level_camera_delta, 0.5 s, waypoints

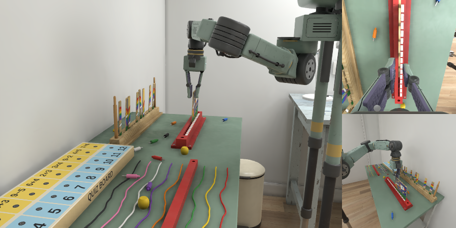R 90 231 1314, -3 100 1, 98 4 -21, 15. Base. Camera 1145, 0 23 97, 100 0 0

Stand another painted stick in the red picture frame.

R492468496500500500511 B500500500
